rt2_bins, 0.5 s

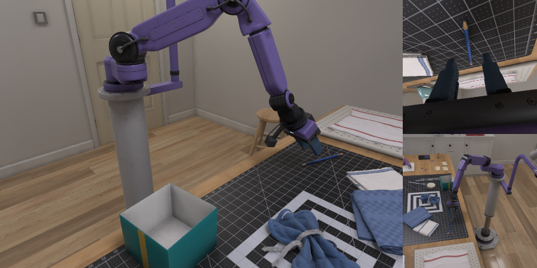R 492 339 65, 19 61 -77, -96 27 -3, 38. Camera 789 -384 434, -67 61 -41, 68 73 -1

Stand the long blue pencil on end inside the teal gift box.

0 129 129 123 130 133 117 152
